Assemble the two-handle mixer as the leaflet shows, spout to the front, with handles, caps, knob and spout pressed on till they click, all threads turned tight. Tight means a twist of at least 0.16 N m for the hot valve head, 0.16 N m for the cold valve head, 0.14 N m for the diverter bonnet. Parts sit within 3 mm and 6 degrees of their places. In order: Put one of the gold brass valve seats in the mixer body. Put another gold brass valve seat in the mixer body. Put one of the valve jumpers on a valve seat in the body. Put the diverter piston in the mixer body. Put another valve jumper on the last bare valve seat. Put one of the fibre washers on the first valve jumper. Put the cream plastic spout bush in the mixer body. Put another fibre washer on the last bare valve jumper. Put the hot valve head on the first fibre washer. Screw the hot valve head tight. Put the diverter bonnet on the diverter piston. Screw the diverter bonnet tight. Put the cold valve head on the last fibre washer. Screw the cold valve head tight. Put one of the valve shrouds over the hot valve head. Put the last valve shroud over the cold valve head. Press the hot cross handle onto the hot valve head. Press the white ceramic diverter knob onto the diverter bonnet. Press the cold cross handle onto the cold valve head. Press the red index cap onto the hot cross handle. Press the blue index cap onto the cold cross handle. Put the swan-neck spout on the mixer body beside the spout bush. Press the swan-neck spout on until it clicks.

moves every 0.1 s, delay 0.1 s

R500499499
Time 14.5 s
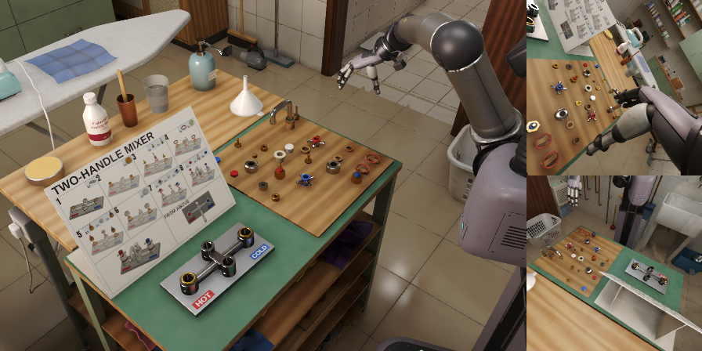C542 R568680540500600500405500530081t513490603i518589604m503590605r489590602e595611466

B503502503
B512509510
B524518519
B534526527
B541532534
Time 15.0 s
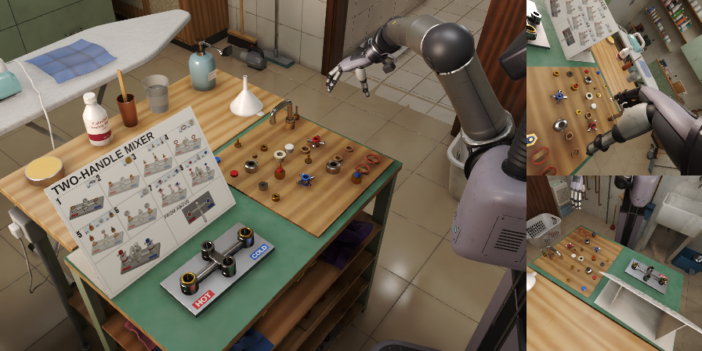C542 R556680534499600500404500527081t513490603i518589604m503590605r489590602e588611463

B546535538
B547536539
B545535537
B539531533
B531524527
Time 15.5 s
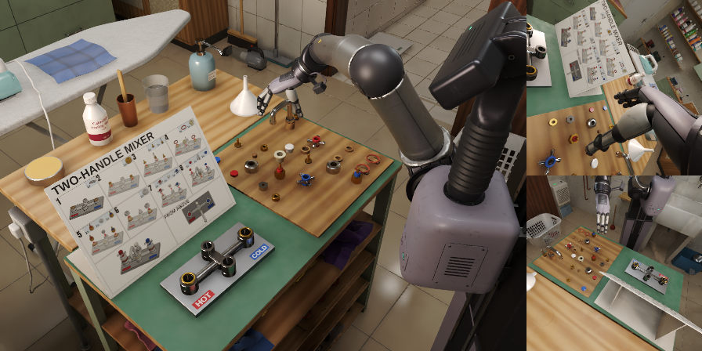C542 R515680512500600500401500514081t513490603i518589604m503590605r489590602e554611444

B521516518
B510507508
hold
hold
hold
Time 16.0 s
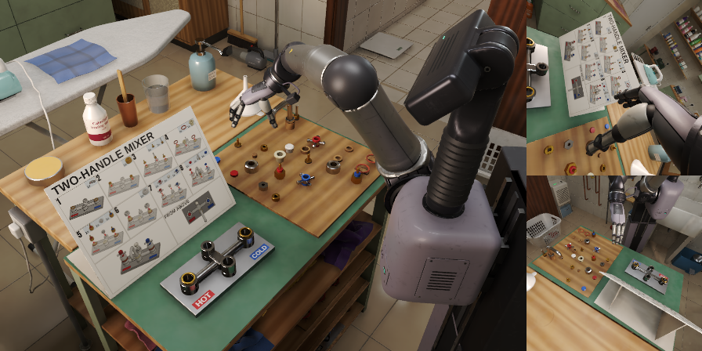C542 R499680501500600500400500508081t513490603i518589604m503590605r489590602e542611435

hold
hold
hold
hold
hold
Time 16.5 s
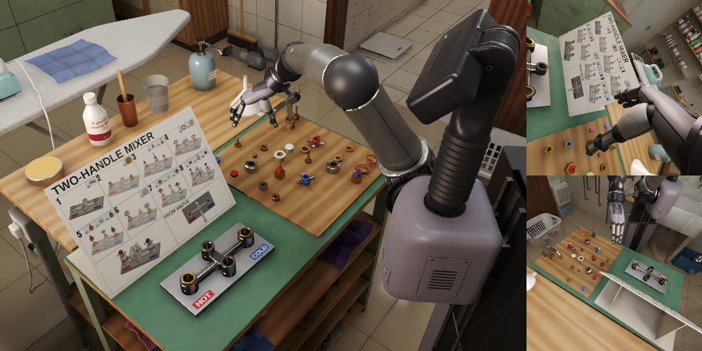C542 R499680501500600500400500508081t513490603i518589604m503590605r489590602e542611435

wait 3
Ri501500500r500487501
Ri502500500m501500500r500463494
Rm502500500r502447471
Rr502458456
Rr502481462
